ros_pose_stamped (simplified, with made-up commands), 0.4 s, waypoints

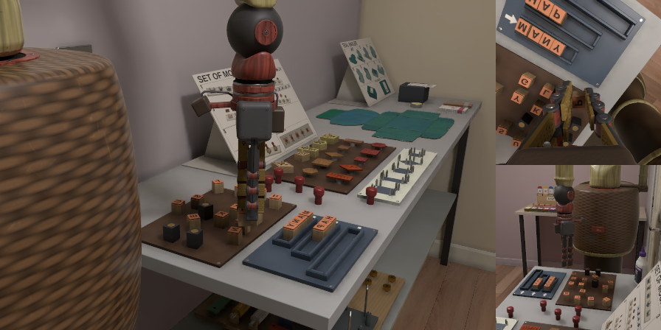R 432 -94 80, 0 1 -100, -81 -58 0, 19. Camera -181 -488 395, 79 52 -32, 55 -84 1
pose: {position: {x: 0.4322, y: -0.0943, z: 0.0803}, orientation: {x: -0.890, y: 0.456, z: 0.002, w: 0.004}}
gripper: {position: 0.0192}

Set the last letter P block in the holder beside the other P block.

pose: {position: {x: 0.4447, y: -0.1116, z: 0.0809}, orientation: {x: -0.751, y: 0.660, z: 0.003, w: 0.003}}
gripper: {position: 0.0113}
